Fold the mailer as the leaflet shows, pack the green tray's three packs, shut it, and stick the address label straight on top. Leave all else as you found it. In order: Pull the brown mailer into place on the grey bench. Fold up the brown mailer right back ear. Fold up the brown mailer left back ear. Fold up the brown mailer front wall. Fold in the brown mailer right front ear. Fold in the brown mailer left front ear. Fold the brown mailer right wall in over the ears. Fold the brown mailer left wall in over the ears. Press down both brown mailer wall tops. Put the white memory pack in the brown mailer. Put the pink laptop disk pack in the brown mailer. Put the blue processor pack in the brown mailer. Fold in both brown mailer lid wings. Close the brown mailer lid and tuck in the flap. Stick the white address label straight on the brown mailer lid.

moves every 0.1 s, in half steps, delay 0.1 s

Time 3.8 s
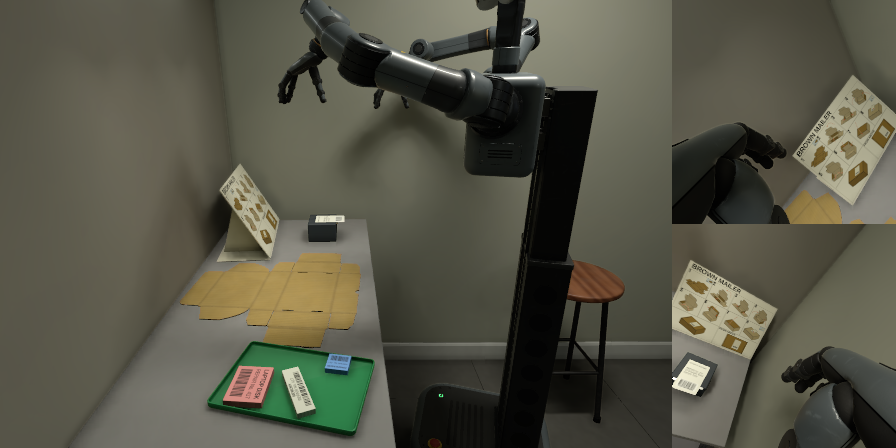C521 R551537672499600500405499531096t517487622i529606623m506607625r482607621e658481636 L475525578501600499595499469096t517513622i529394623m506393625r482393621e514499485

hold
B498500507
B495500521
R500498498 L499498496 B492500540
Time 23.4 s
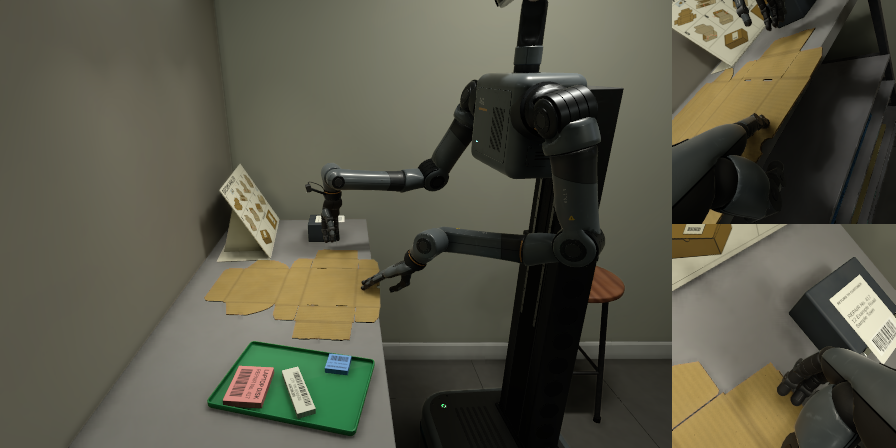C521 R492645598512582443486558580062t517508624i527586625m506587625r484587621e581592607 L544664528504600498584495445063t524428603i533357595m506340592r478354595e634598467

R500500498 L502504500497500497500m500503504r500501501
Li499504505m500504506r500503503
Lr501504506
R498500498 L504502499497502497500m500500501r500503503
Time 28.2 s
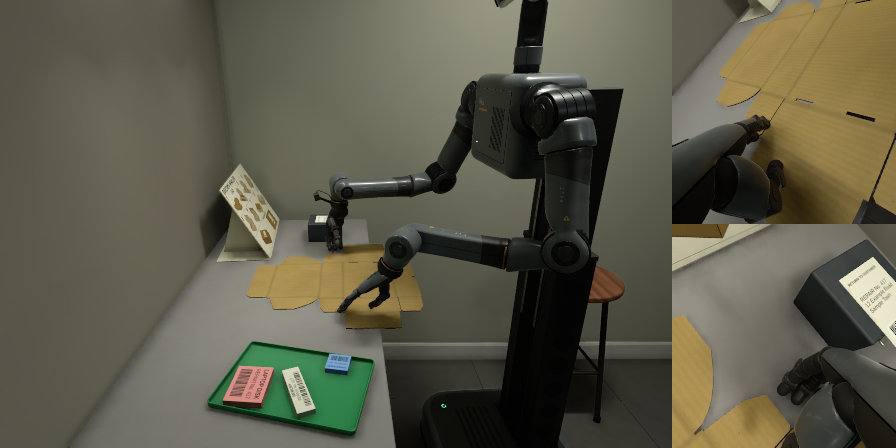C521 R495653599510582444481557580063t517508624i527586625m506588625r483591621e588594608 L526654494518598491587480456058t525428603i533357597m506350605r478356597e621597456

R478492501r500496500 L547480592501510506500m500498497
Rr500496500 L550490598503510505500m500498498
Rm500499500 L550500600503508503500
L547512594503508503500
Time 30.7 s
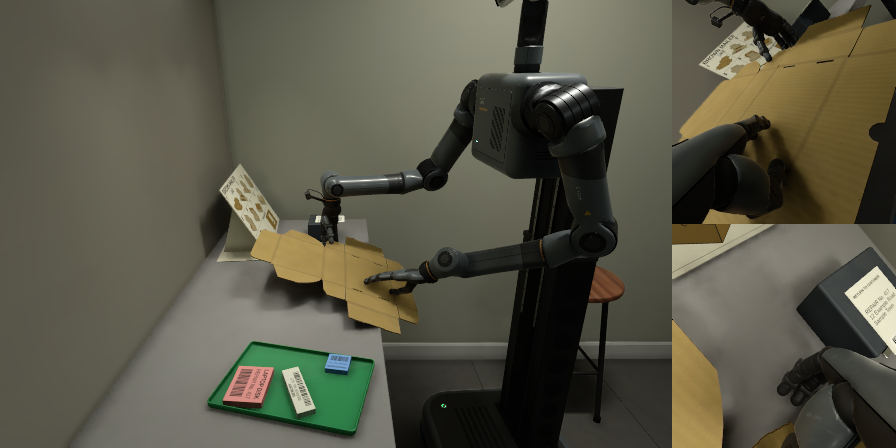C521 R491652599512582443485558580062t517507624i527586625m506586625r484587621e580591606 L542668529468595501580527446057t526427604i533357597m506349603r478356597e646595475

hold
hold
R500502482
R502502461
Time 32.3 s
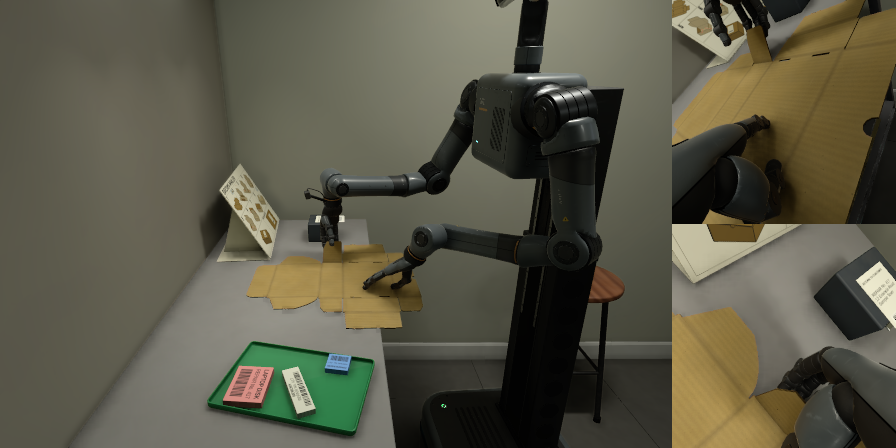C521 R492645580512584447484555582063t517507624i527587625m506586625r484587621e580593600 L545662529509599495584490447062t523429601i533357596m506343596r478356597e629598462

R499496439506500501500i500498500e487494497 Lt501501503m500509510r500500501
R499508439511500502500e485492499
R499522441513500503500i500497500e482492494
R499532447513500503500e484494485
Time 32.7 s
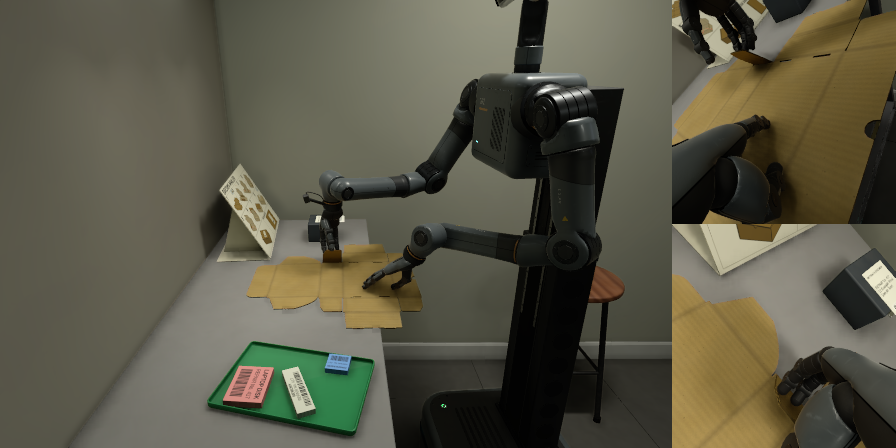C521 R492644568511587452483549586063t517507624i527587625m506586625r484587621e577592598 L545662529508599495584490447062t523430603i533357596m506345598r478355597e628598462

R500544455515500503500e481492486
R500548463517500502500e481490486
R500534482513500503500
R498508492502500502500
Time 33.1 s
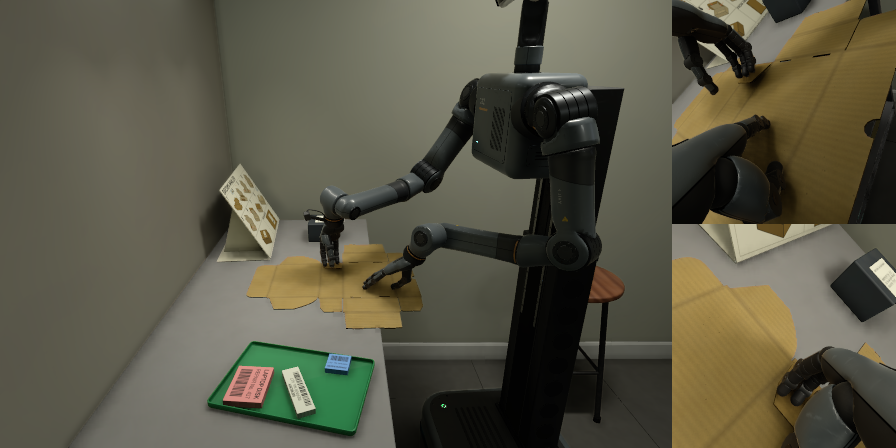C521 R492653559509593463482538591062t517507624i527585625m506586625r484587621e573590595 L545662529509599495584490447062t524429602i533357596m506345598r478356597e628598462

R499482484492500500500e497498503 L503514497
R500462471487498497500e489492515
R510448469487492495500i500501500e494494518
R521446473489482494500e504500518
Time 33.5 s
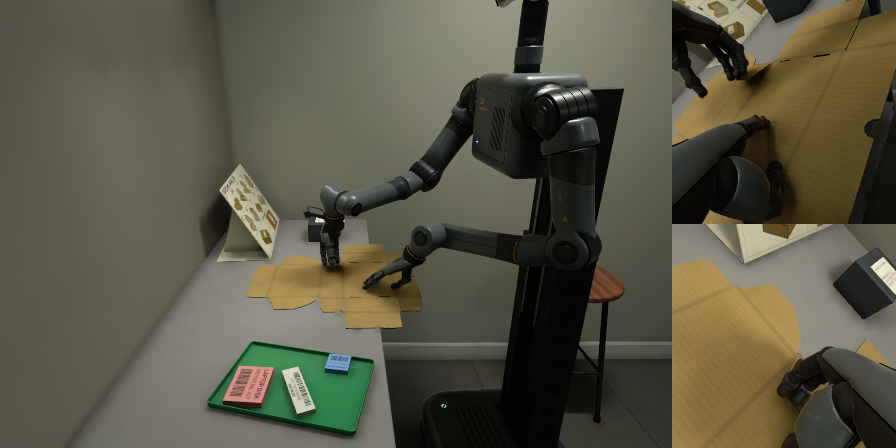C521 R492648555510591459481542589061t517507624i527585625m506586625r484587621e572589596 L544662529509599495584490447062t524429602i533357596m506345598r478356597e628598462

R532460489497464497500
R536478504504448501500i500501500
R536490515507444503500
R536494515507442505500
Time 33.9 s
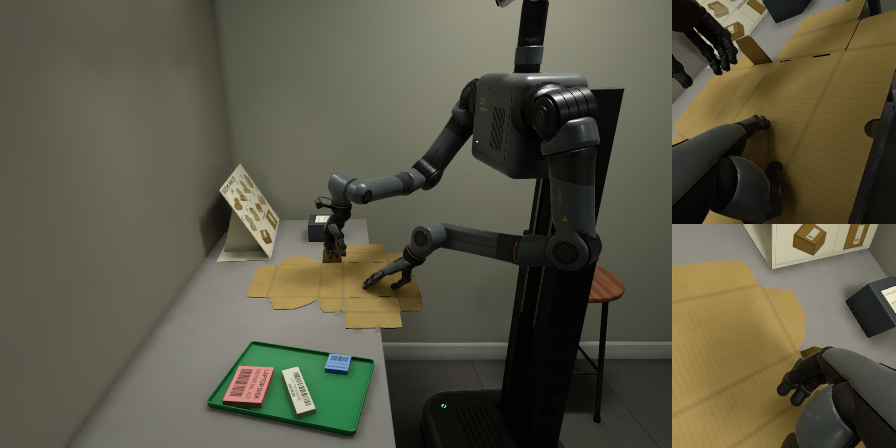C521 R500640553522590463457543579062t517507624i527586625m506586625r484587621e574589602 L544662529509599495584490447062t524429602i533357596m506345598r478356597e628598462

R538496516508442507500
R539496518506442507500
R544500521506444507500
R550502522506444509500
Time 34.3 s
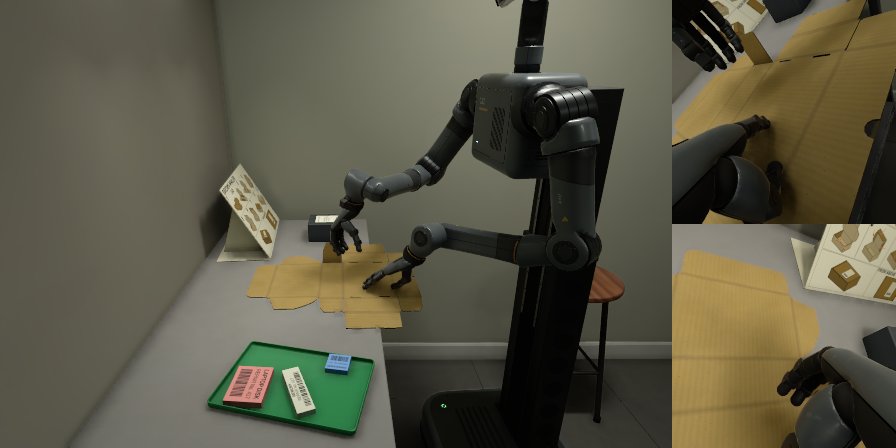C521 R508639557530593479425537555062t517507624i527586625m506586625r484587621e580589613 L544662529509599495584490447062t524429602i533357596m506345598r478356597e628598462

R555506525504444509500
R557510526502444508500
R558516530500442508500
R561520534500442510500
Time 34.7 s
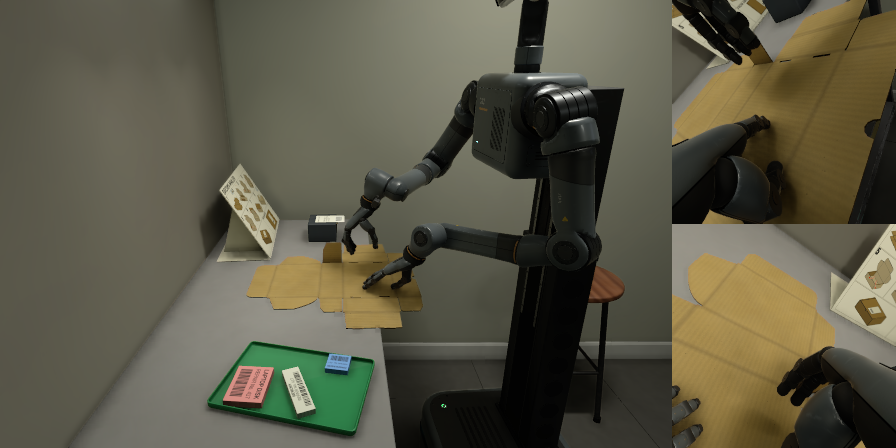C521 R520640563529596494407529520062t517507624i527586625m506586625r484587621e589585628 L544662529509599495584490447062t524429602i533357596m506345598r478356597e628598462

R561524536498444511500
R563528535498444509500
R561532538498444509500
R561532538496444511500
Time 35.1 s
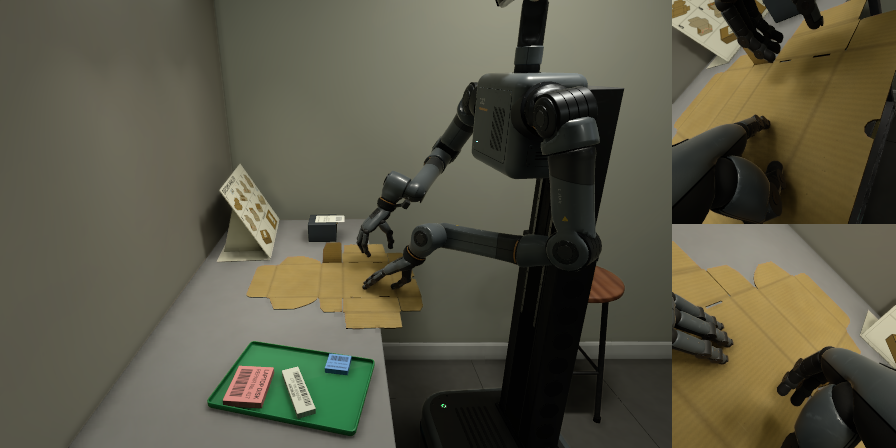C521 R534645571521598505405522479062t517507624i527586625m506586625r484587621e601576642 L544662529509599495584490447062t524429602i533357596m506345598r478356597e628598462

R552528534496454509500
R541522528497464507500
R522514516498480502500
R507506505
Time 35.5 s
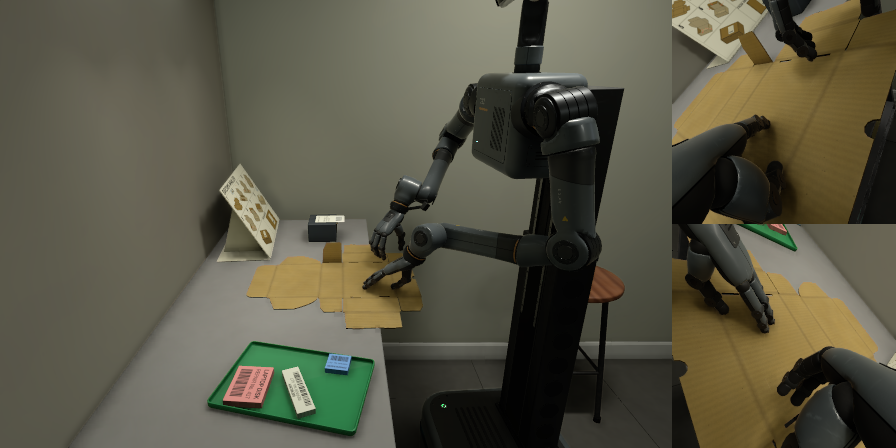C521 R544651578513599508415515449062t517507624i527586625m506586625r484587621e609565652 L544662529509599495584490447062t524429602i533357596m506345598r478356597e628598462

hold
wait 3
R496502501
R494502501
hold
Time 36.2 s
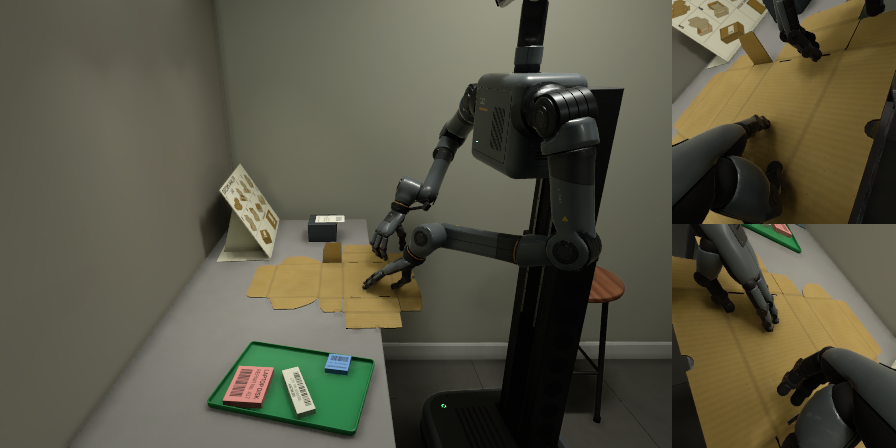C521 R544651578513599508415515449062t517507624i527586625m506586625r484587621e609564652 L544662529509599495584490447062t524429602i533357596m506345598r478356597e628598462

hold
hold
Rt500515500i500503501m500514500r499511499
Rt498520501i501514498r499514499
Rt500530496i501514498m500514499r499514498
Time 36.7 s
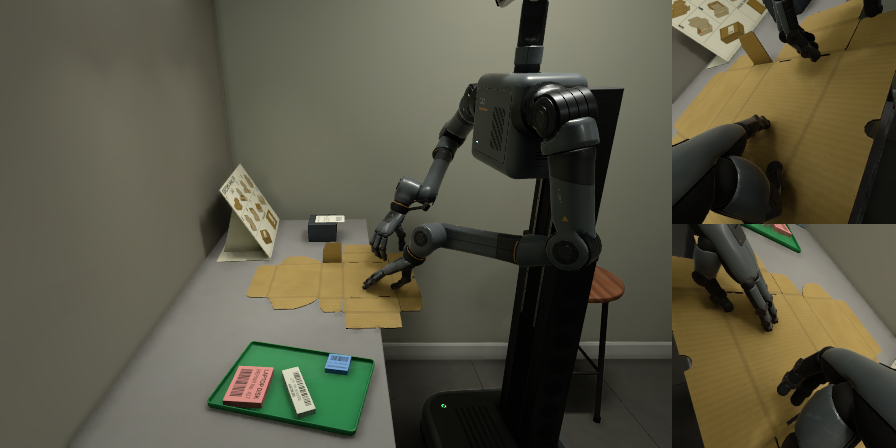C521 R544651578513599508415515449061t517510624i527587625m506589625r484588621e609564652 L544662529509599495584490447062t524429602i533357596m506345598r478356597e628598462

Rt503531492i501514497m500514498r499514497
Rt505530489i501514496m500514497r499514496
Rt506527487i501514496m500514497r499514496
Rt505523488i501513495m500514496r499513495
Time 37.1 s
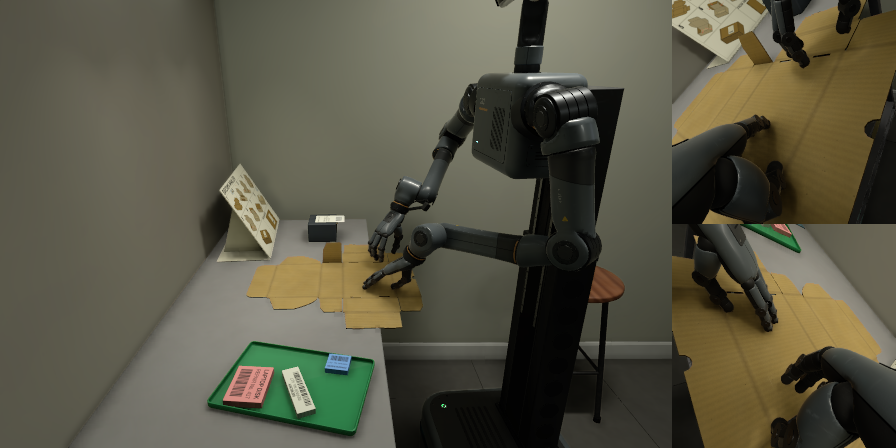C521 R544651578513599508415515449044t519546618i529604622m506609623r482608618e609564652 L544662529509599495584490447062t524429602i533357596m506345598r478356597e628598462

Rt505518489i501513494m500514495r499513494
Rt503511493i501513493m500514494r499513493
Ri501512492m500514493r499513492
Ri501510493m500512493r499511492
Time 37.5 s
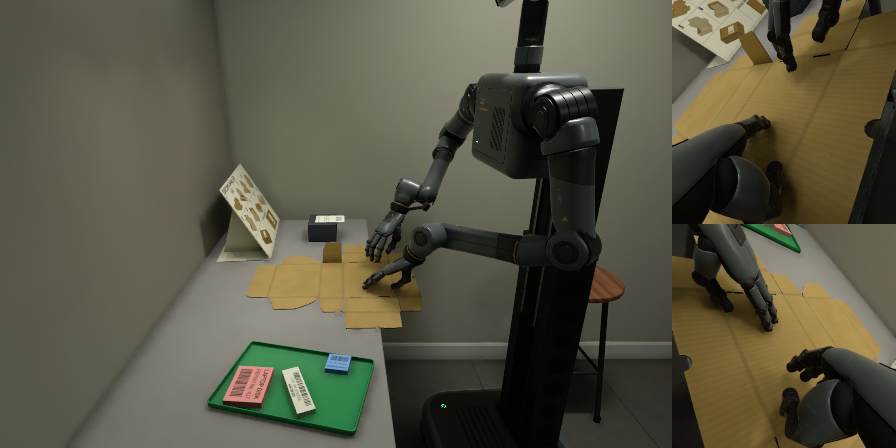C521 R544651578513599508415515449037t525570605i531622615m506626618r480624611e609564652 L544662529509599495584490447062t524429602i533357596m506345598r478356597e628598462

Ri501508493m500509494r499508494
Ri501509492m500507496r499506496 L503510497
Ri501508492 L503490495
Ri501509491m500503499r500503498 L500468490494502493500t501501501m500503504r500499498
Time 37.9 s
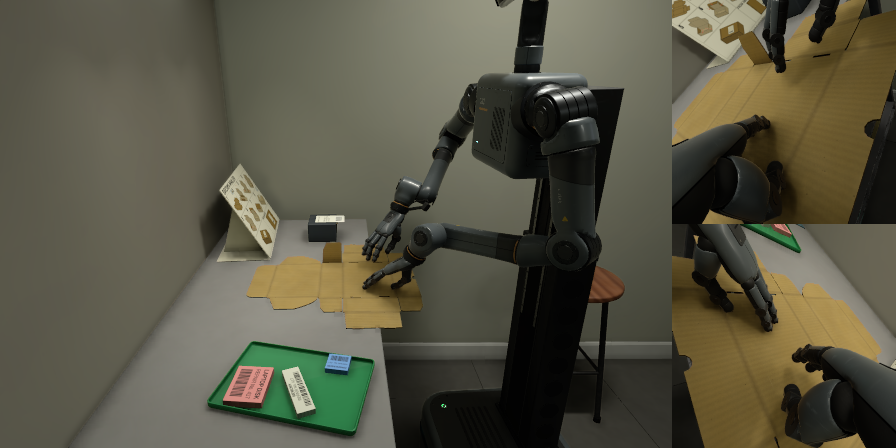C521 R544651578513599508415515449048t525572603i532633606m506639610r479636603e609564652 L545662529509599495584490447062t524429602i533357596m506345598r478356597e628598462

Ri501506493m500504498r500504497 L480460465497514495500m500503504
R501504496 L458462438500524498500m500499499r500500499
R499534486m500504497r500503497 L445470418500532500500m500499499
R495562477498498502500i500501499m500504497r500503497 L440480413502534500500r500501501
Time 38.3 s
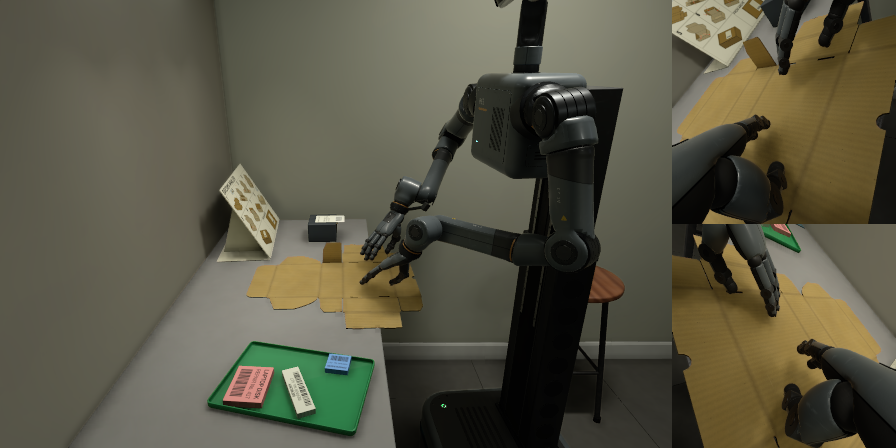C521 R544651578513599508415515449055t525572603i533642597m506644608r478641600e609564652 L541655522510599492578487439061t525430603i533357596m506349603r478355596e624597455

R496558482 L438486411502534500500m500499498
R501538494500500500500m500503498 L438488411502534500500
R502518502m500502499 L438488413502534500500
Rm500500502 L438492415502534500500
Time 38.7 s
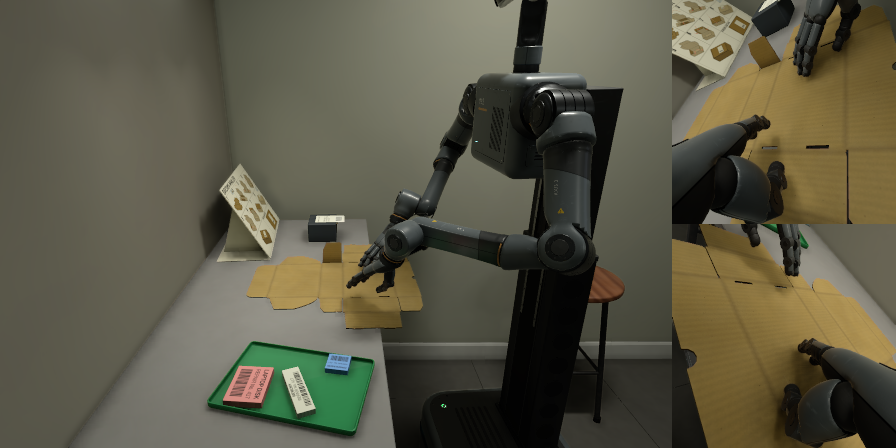C521 R543661575511599507416513448058t525572603i533643596m506649604r478644597e609572647 L528652503507599490560488421061t525430603i533357596m506348602r478356597e611589439

Rm500498504 L435496416502534500500
R498510500502500498500 L432498413502532500500
R500516500499500506500m500499501 L431500419500532498500
R504522501495500515500m500502497 L432502425498530498500
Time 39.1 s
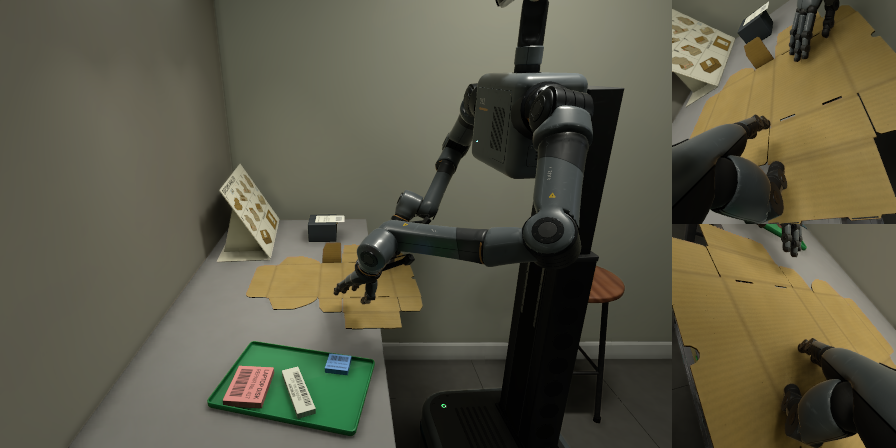C521 R543662575509599506415511448059t525572603i533643596m506652603r478644597e611573647 L514651485504599490539489408061t525430603i533357596m506348601r478356597e597579431

R507524503495500522500m500504494 L441504437498526498500
R506524501497500523500t499499502m500504494 L453510453498520498500
R502522500499500525500t499498503m500503495 L472528475498514498500
R500520500500500527500m500499500 L489542494498510498500
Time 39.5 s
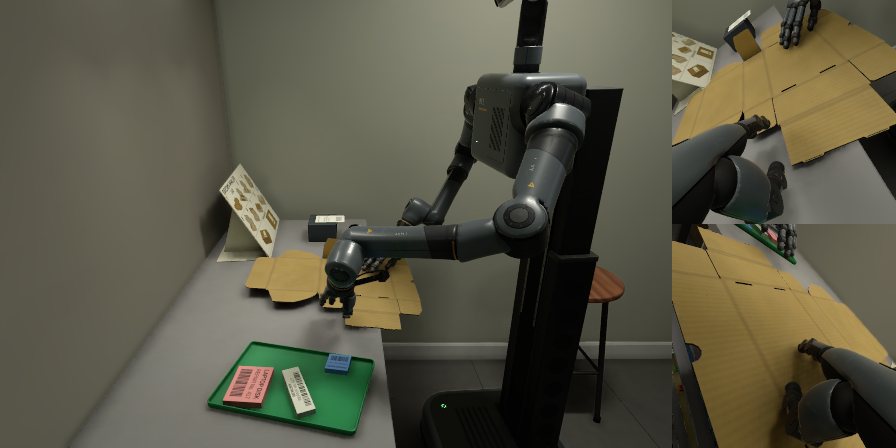C521 R543666575493600502415495448059t525573602i533643596m506656598r478644597e624578641 L501652471503599487520487403061t525430603i533357596m506348601r478356597e584575433

R500520500502500528500t500498503m500496505 L498532502498506500500
R500520502502500526500m500496506r500500501 L498510502
R503516503501500516500t500499503m500496506
Rt500498503m500496506
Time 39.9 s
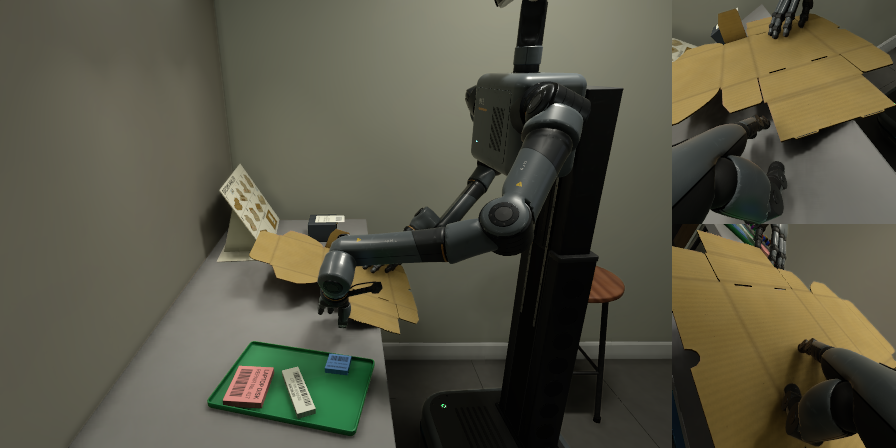C521 R543669574473596502418478448060t525572604i533643596m506655598r478645597e642585624 L500657470503599486515486402061t525430603i533357596m506348601r478356597e580575437

Rt499497504r500500499
Rt498494505m500493508r500502498
Rt498493506m500492508r500503496
Rt497491506m500495505
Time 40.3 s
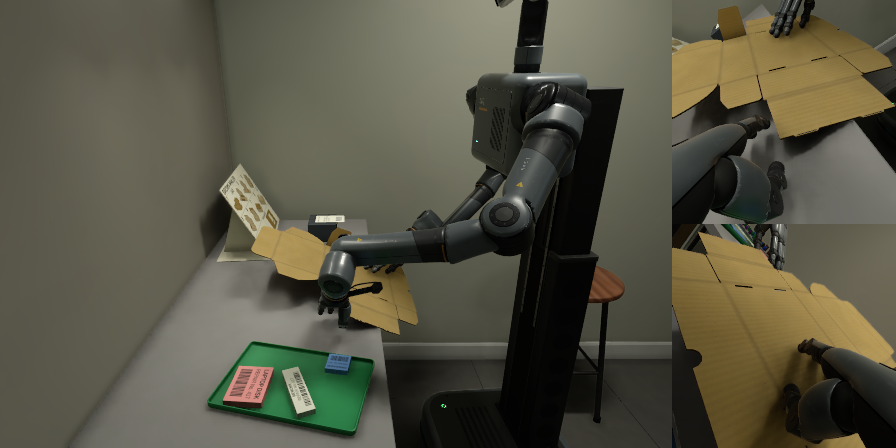C521 R543670574470595502418475448059t525573605i533643596m506654600r478644598e645586619 L500657470503599486515486402061t525430603i533357596m506348601r478356597e580575437

L498502511
L495504534
L493504551t500499500
L494504557
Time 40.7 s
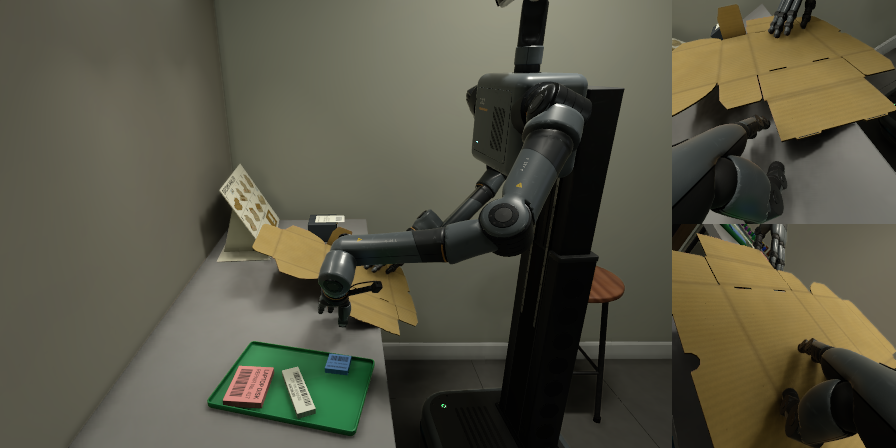C521 R543670574469595502418475448063t524568607i533643596m506653601r478646595e646586618 L500658473503599486516486402061t525430603i533357596m506348601r478356597e580576439

R496500501502500489500 L495504544
R496490499503500475500 L496502521
R497488503504502462500 L497502505
R497490507507502456500
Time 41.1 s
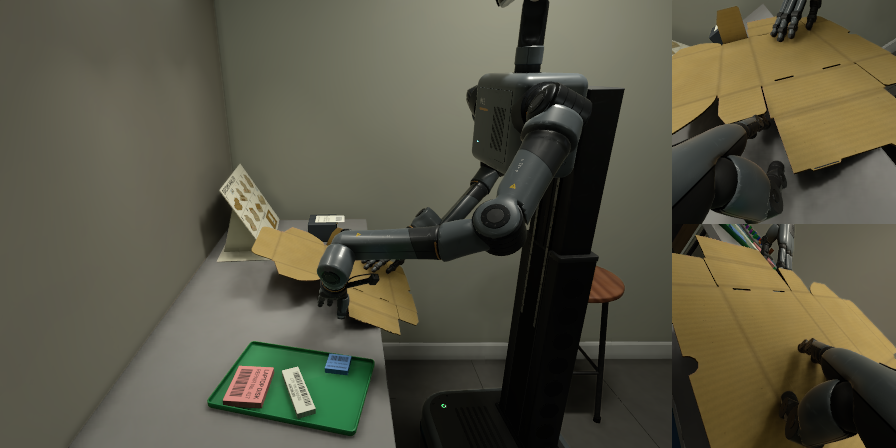C521 R543668574475597501417480448065t523565609i533643596m506652603r478646595e638584628 L499658481503599486516486402060t525429603i533358597m506348601r478356597e578577442

R495492507509502455500m500502498 L497492507i500499499
R493496506513502454500 L496472519
R495500505512502463500m500502499 L495462532i500498498
R495506507509500477500m500498502 L495464542m500500501
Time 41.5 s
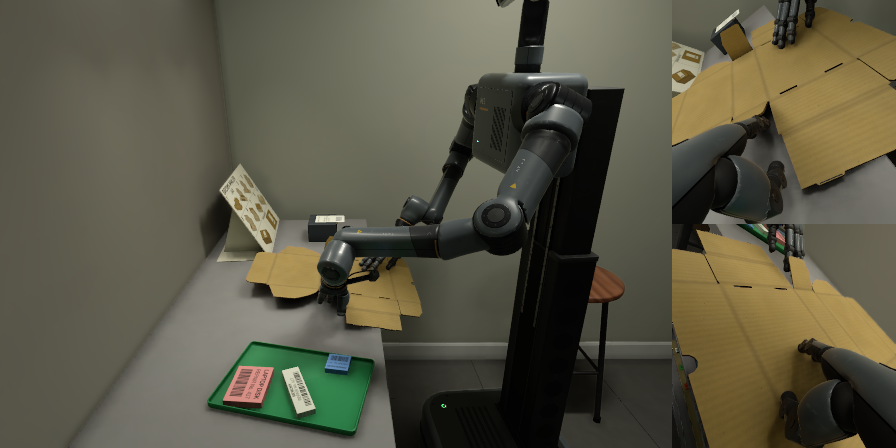C521 R543664574502600504415504448067t523566609i533643596m506655599r478646595e614574645 L499655483502599486516486402060t525429603i533357596m506348601r478356597e578577441

Rm500495506 L496470548i500500499m500502503
Rm500492509 L497478552498500498500i500501501m500502503
L496486556493500497500i500500499m500499500
L496494558487500497500i500501500m500496495
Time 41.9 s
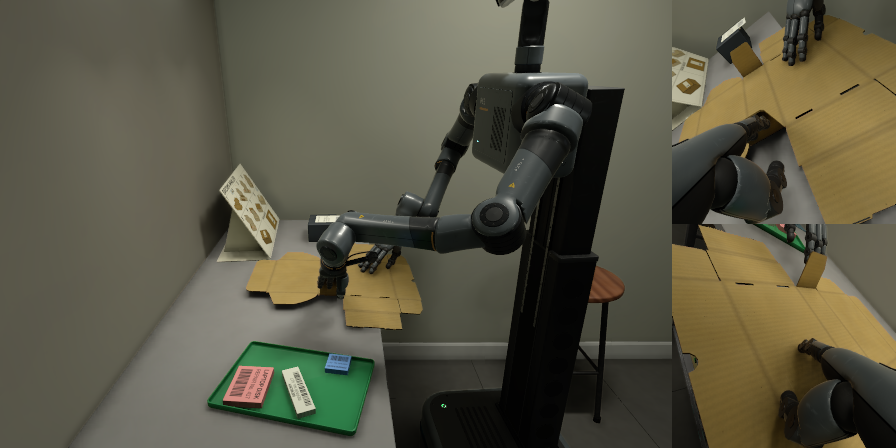C521 R543663574508600506415509448066t524566608i533643596m506655598r478646595e609572647 L499649493503599485516485402059t525429603i533357596m506350605r478356597e577577442

L495502561485500497500i500500501m500493491
L496514556483500498500m500493491
L496524546485502497500m500493490
L497530533489502498500i500501500m500496495
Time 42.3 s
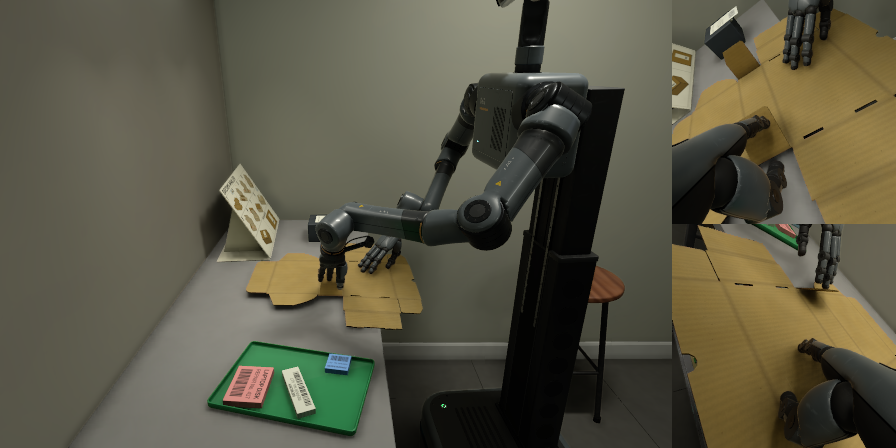C521 R543663574508600505415509448067t524565609i533643596m506654599r478646595e609572647 L499648505504597475516474405062t525429603i533357596m506345598r478356597e572577450

L496524519494500499500i500499498m500501502
Li500497496m500507510
L496504501m500510513
hold
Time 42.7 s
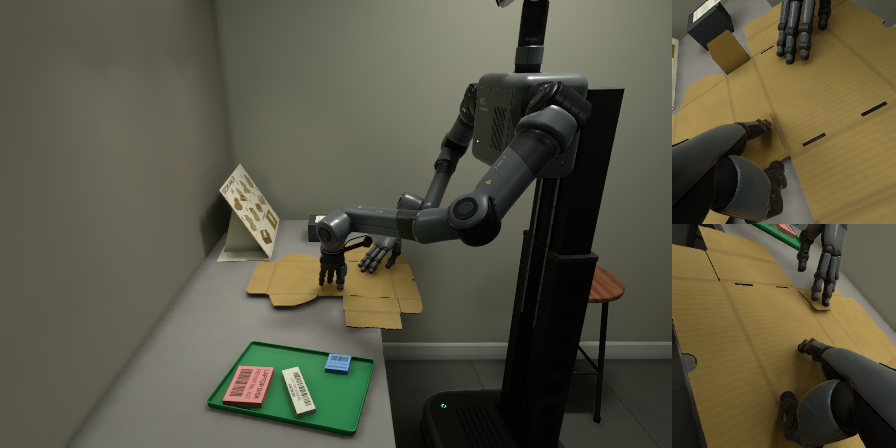C521 R543663574508600505415510447067t524565609i533643596m506654599r478646595e609572647 L499653510505595469515469406062t525429603i533358598m506343596r478356597e569578455

R499518506 Lm500503503
Rm500498503 L496506499498500498500m500496495
Rm500496505
Rt498498502m500495506 Lm500496494
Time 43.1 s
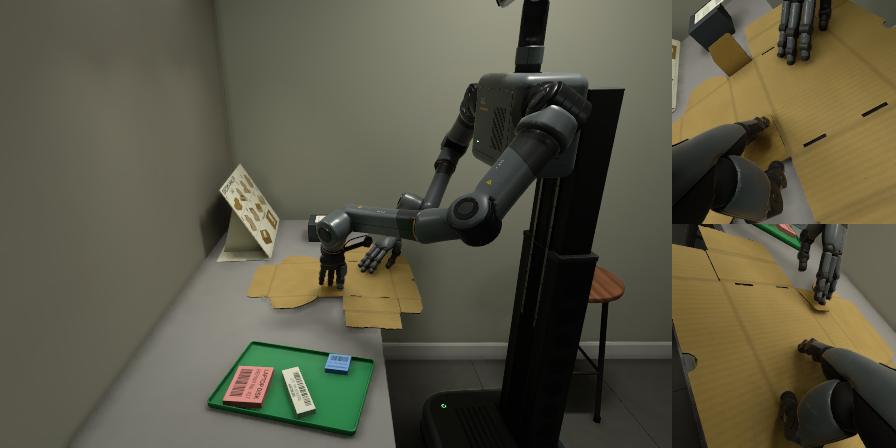C521 R543663574508600506415510447067t524565608i533643596m506655599r478646595e609572647 L499652510505595470515469406061t525429603i534356595m506348603r478356597e569578455

Rm500493508e506516489 Lm500496494
R497516505t497498502e529532475 Lm500496494
Re545542463
Re549544454 L496502501m500496494
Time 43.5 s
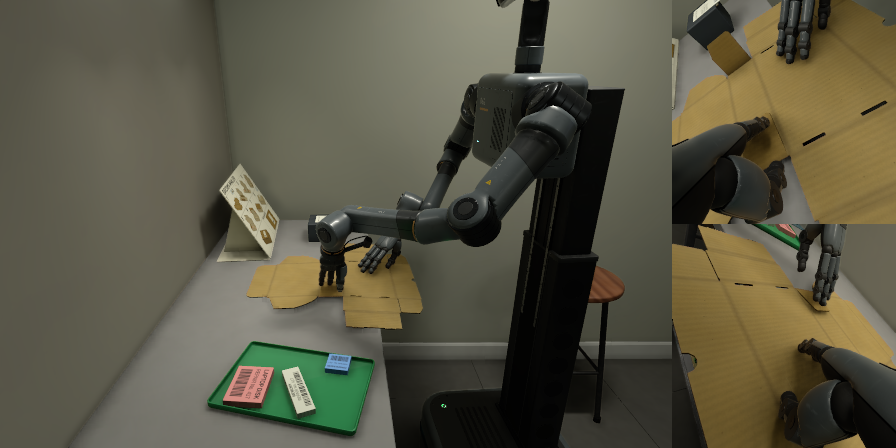C521 R543663574508600505415510448066t523565608i533643596m506654600r478646595e613575645 L499653509505595469515469406063t525429603i534356595m506344599r478356597e569578455

R497516507e552544446 Lm500496494
Re550544438 Lm500496494
R497516507e548544430 L496502501m500496494
R497516507507502492500e545542425 Lm500499499
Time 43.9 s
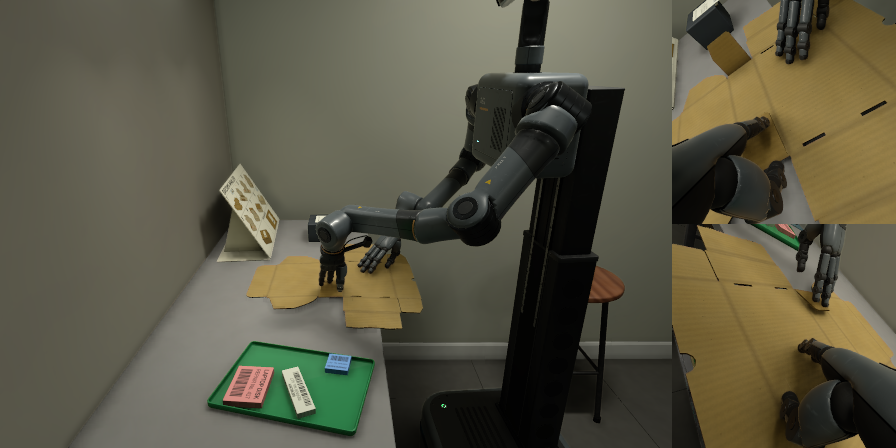C521 R543663574508600505415510447066t522566608i533643596m506653601r478646595e626583634 L499653509505595469515469406065t525429603i534355595m506340592r478356597e569578455

Re541538415 Lm500502504
R495516507e535536408 Lm500506508
Re530532401 Lm500509512
R496516509e524528396 Lm500507509
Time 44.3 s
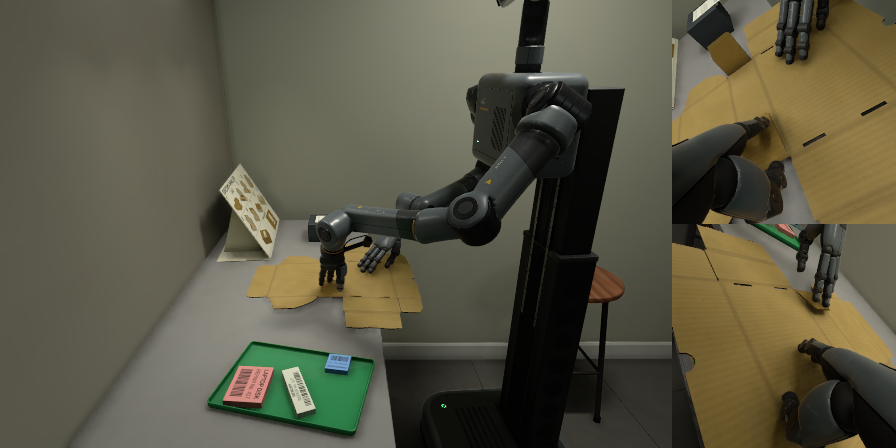C521 R543663573508600505416510447065t522566608i533643596m506653602r478646595e637590618 L499652509505595469515469406064t525429603i534355595m506342595r478356597e569578455

R496516509e517522390 Lm500500499
R496516509507504492500e509514402 Lm500495494
Re498508443 Lm500495494
Lm500496494
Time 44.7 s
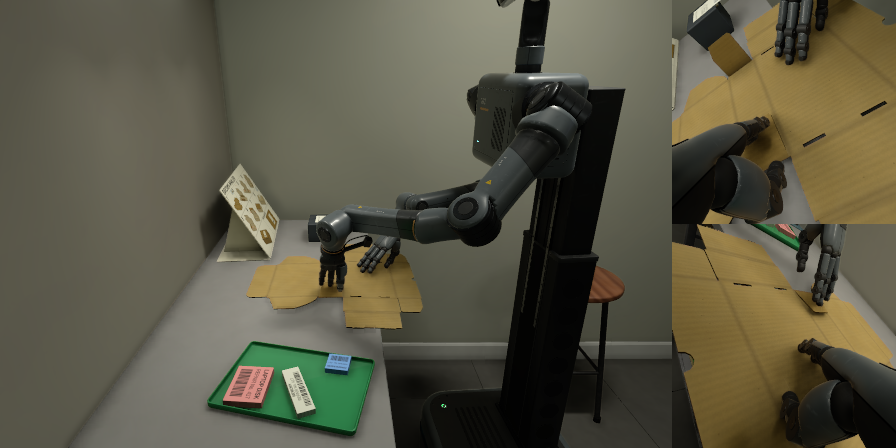C521 R543663573508600505416510447065t522566608i533643596m506652602r478646595e642594598 L499652509505595469515469406061t525429603i534355595m506348603r478356597e569578455

Lm500496494
Lm500496494
Lm500496494
L507494492504500499500m500496494
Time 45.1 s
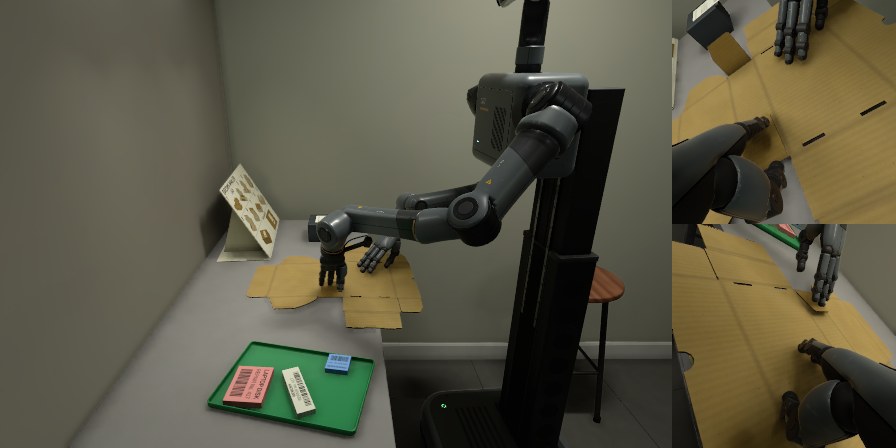C521 R543663573508600506416510447065t522566608i533643596m506652602r478646595e643594596 L499653509505595469515469406063t525429603i534355595m506344599r478356597e569578455

Re489504506 L523478483512500499500m500496494
R498516509 L542478478514498499500m500496494
L556492484512498499500m500499498
L562504495510500500500m500503504
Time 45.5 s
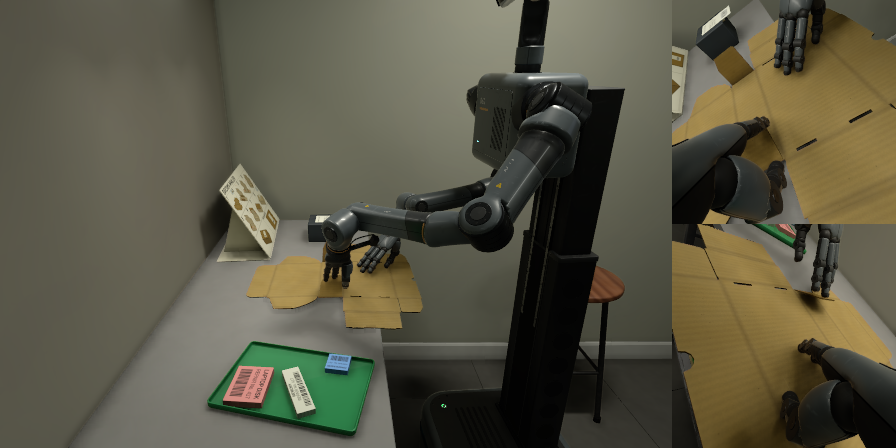C521 R543663573508600506416510447065t522566608i533643596m506652602r478646595e643594597 L504649507505597476515475404065t525429603i534355595m506341593r478356597e575579448

L561506507508500500500
L546506525506500501500
L526508543506500501500
R498500509e489502515 L508512558
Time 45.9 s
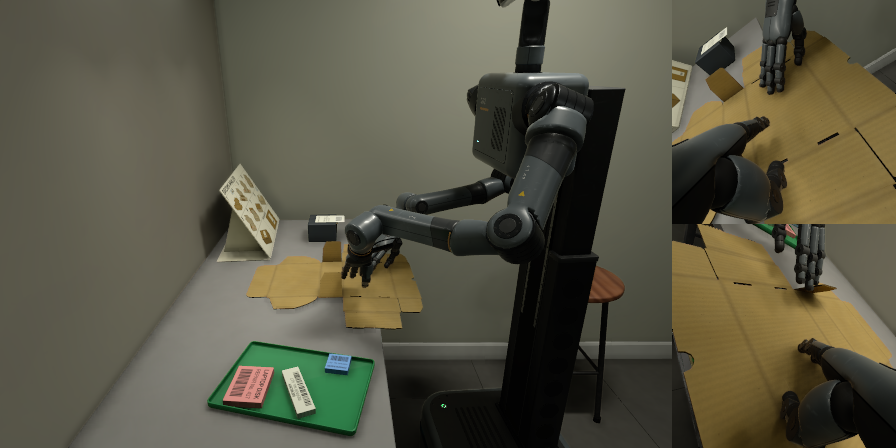C521 R543663573508600506416510447065t522566608i533643596m506652602r478646595e643594597 L517649508504598482516482403062t525429603i534355595m506346601r478356597e586582441

R498476509e489498541 L502514565502500500500
R507472505501494496500t502498502m500502498e497490554 L501514569502500500500
R526484498495480503500t502500500m500504495 L503512569
R542500495491470506500 L504524565502500502500
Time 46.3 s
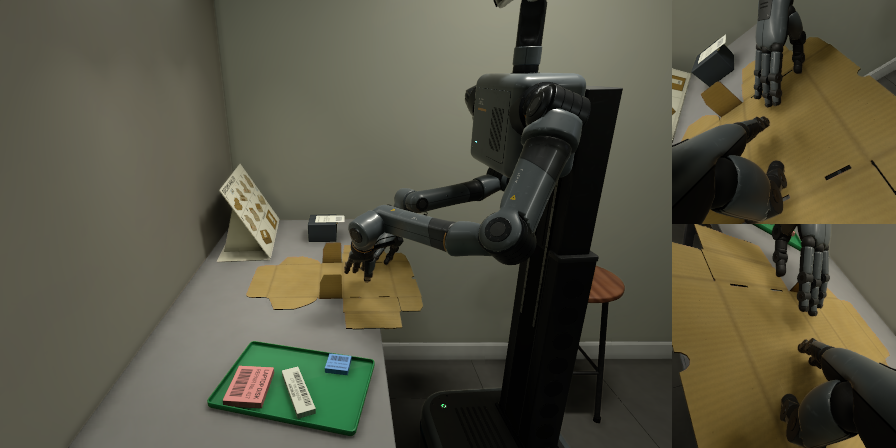C521 R543659574510599507417512446065t521564610i533643596m506650605r478646595e642593605 L519652521504599485516484403062t525429603i534355595m506346601r478356597e585585448

R547506492490466508500 L502538557
R551510491488466511500 L502548536502500500500
R556512492487468513500 L499550513
R572516494485474514500m500500501 L500546492
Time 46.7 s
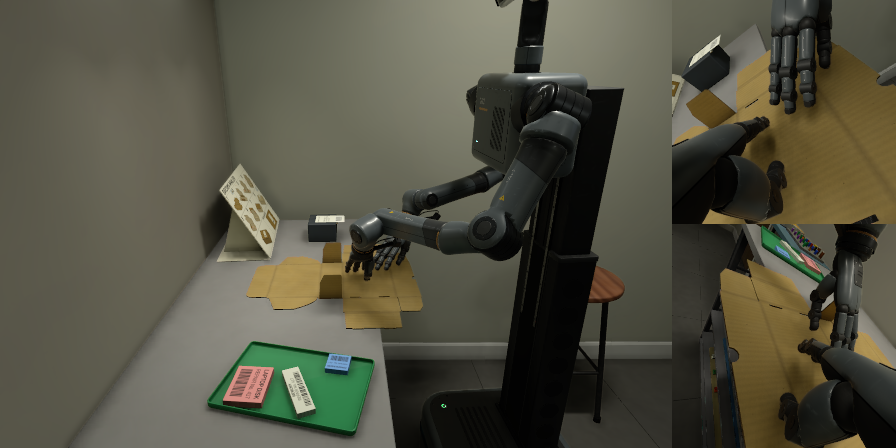C521 R552660573502600501431502427067t523564610i533643596m506653601r478646595e647586617 L519659533504599486516485402062t525429603i534355595m506346601r478356597e582588457

R591518496482484512500e545440547 L504540479m500496495
R605524504482492510500 L503538477m500496494
R603528510486496509500m500500499 L504532483i500499498m500496494r500502503
R586540510487498507500m500502498 Li500497495m500499498r500504506
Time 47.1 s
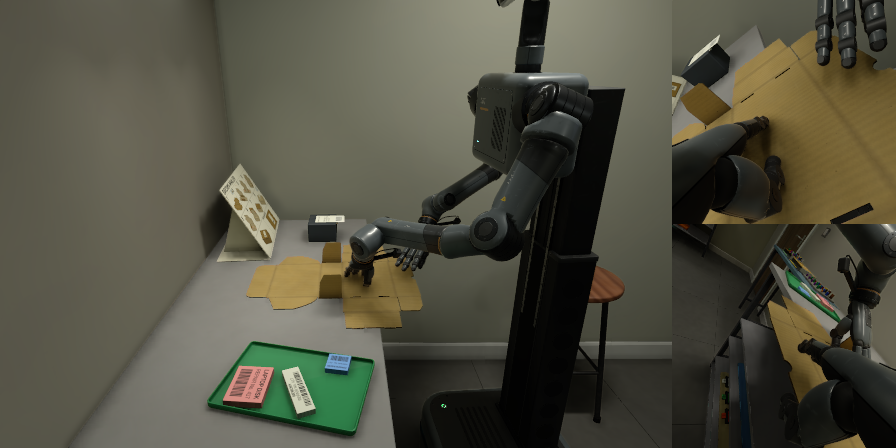C521 R571663571492599489443486419067t523564610i533643596m506653601r478646595e655573628 L519664532502600490516490402061t526425597i534354593m506340592r478353594e583588457

R560560503487498507500m500503497 Li500496494m500503504
R525570503489500505500m500504495 Lt500506507m500506509r501509510
R493572506494502501500m500502498 Lt500506508i500497495m500507511r501507508
R467546509m500498502
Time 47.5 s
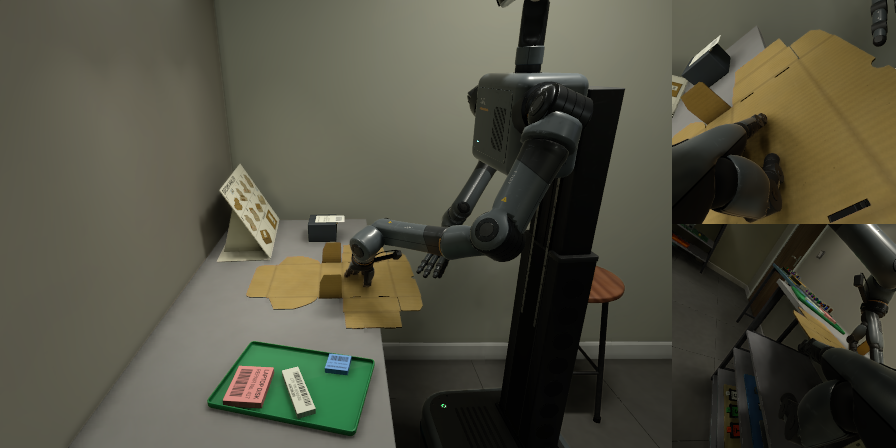C521 R585674572486597480445476420068t523564610i533643596m506655599r478646595e645567642 L519664531502600491516491402062t526424596i534351588m506340592r478353594e583589457

R455506502m500498502
R467470497m500498502
R485446497
R486438501r500503495
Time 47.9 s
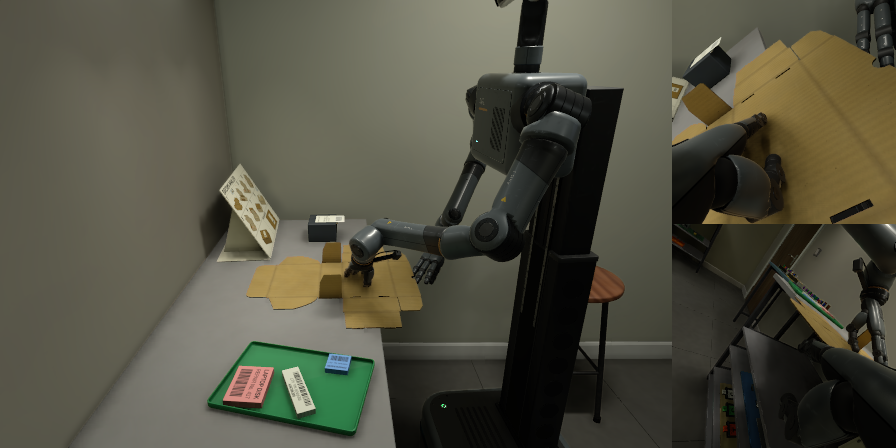C521 R578677572487597479444475421067t523564610i533643596m506653601r478646596e638570643 L519664532502600492515492402062t527424597i534352589m506341593r478354595e583589457

R473436500502500500500 L506526489
R459438501504500499500r500504495
R449444501507500496500
R441452501513500493500r500504495
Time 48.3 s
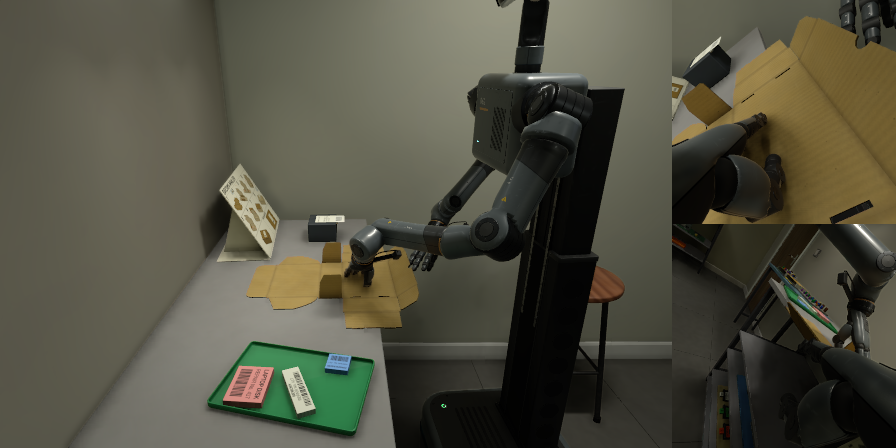C521 R575665573488598481444478420067t523564610i533643596m506653601r478643599e650568638 L519664532502600492516491402062t527424597i534352589m506341593r478354595e583589457

R437460502520502487500
R431474503521504485500
R425490502519502486500r500504495
R431508501518502488500r500504495
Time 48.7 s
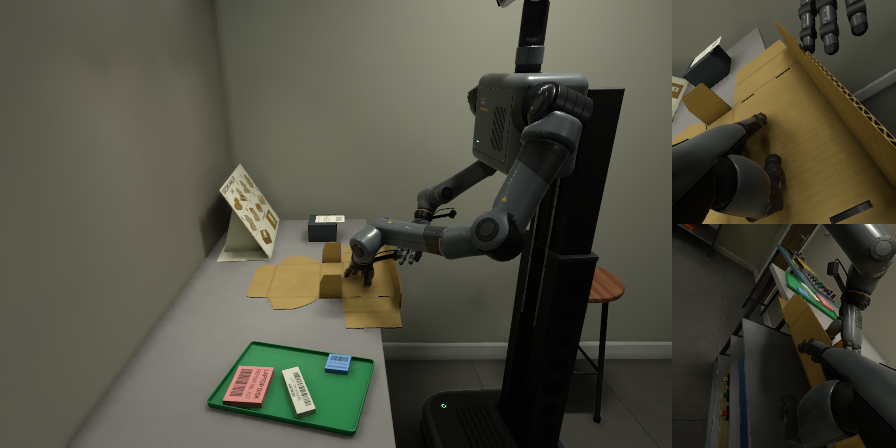C521 R564657574497600494443493418067t523564610i533643596m506653601r478645597e650575631 L519664532502600492516491402062t527424597i534352589m506341593r478354595e583589457

R443518500514502491500r500504495
R461518498509502494500r500504495
R477510499r500504494
hold
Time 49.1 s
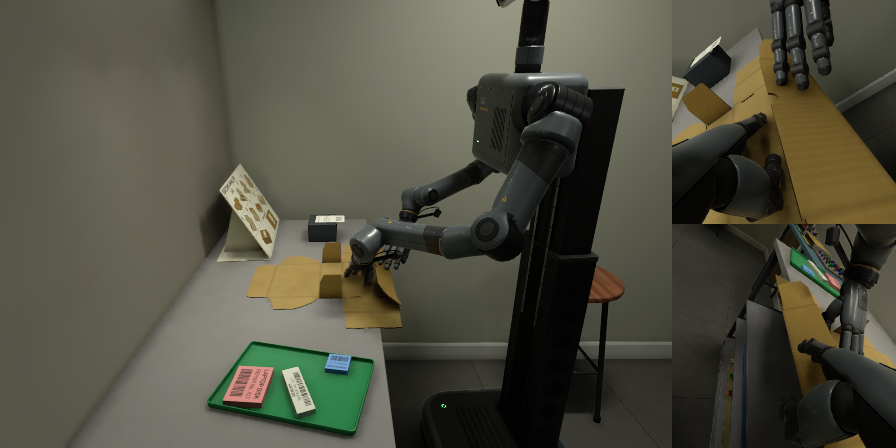C521 R555659575502600503444504417067t523564610i533643596m506653601r478648593e641583629 L519664532501600491516491402062t527424597i534351589m506341593r478354595e583589457

hold
Rr500500499
Rr500499501
R485504497r500496505
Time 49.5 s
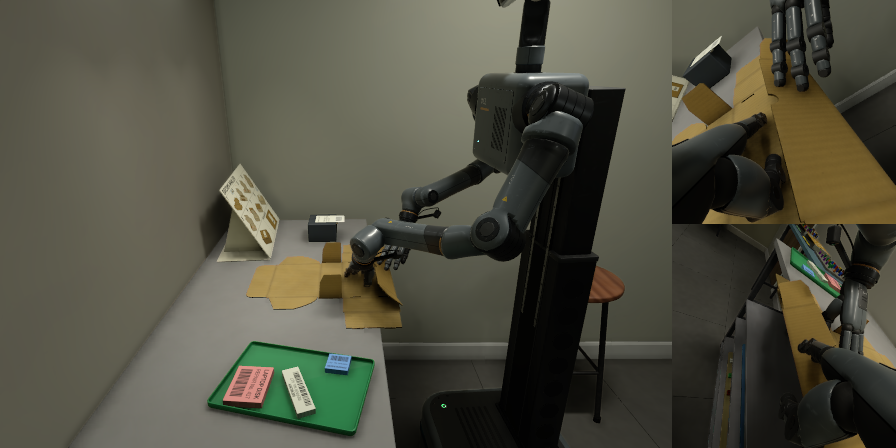C521 R554659575501600503444503417067t523564610i533643596m506653601r478649591e641583629 L519664532502600491516491402062t527424597i534351589m506341593r478354595e583589457

R500496498499504496500r501490511
R525486501494504499500r501490511e537480500
R560488501494504499500r501490511
R588498499
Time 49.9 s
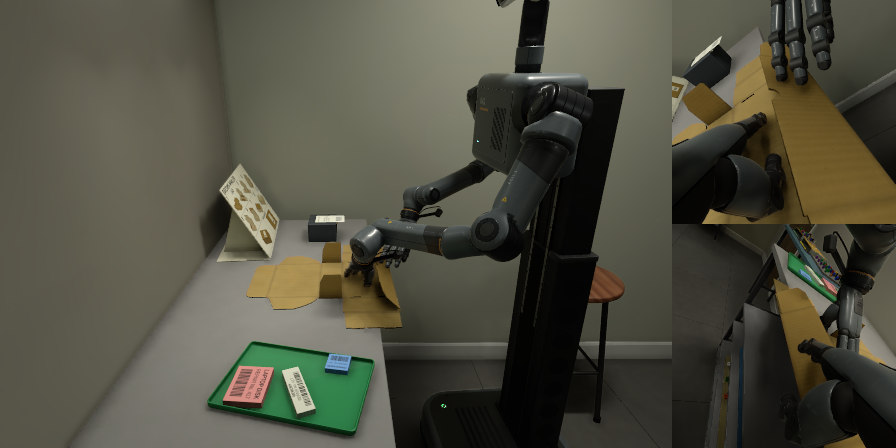C521 R556657575500600501444500417067t523564610i533643596m506653601r478643598e644580629 L519664532502600492516492402062t527424597i534351588m506341593r478354595e583589457

R583508517502502498500r500498503 L506526489
R553512546507500494500r500504496
R524512574508500492500r499506494e506460536
R507508597508500492500r499506494e490456549
